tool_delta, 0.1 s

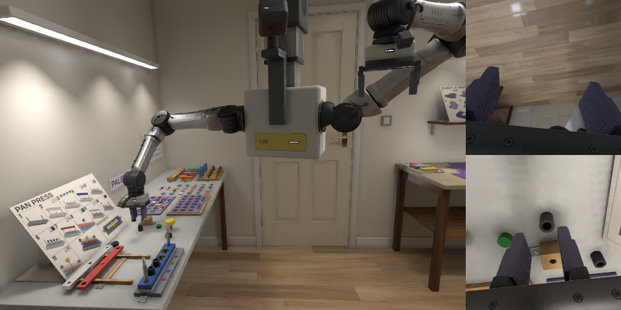R -452 478 1105, 0 100 0, -100 0 9, 34. L 365 -14 631, 0 100 0, -90 0 44, 94. Base. Camera 1333, -1 19 98, 100 5 0

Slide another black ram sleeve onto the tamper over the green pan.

R495503518500500500500 L500500500 B500500500
